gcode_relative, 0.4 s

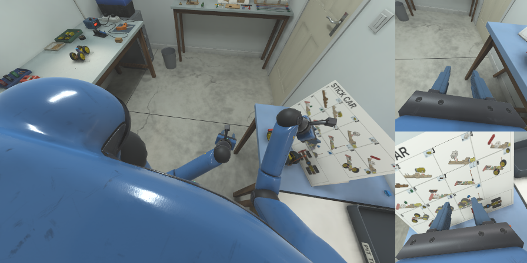R 591 -260 966, 42 -71 -56, -89 -45 -10, 48. L 490 75 819, 80 11 -58, 14 -99 0, 49. Base. Camera 88 35 1477, 43 26 -86, 52 -86 0

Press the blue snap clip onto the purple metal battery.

T1 G91 G1 X28.5 Y-56.7 Z69.6 A2.9 B-5.8 C-10.3 S48.3
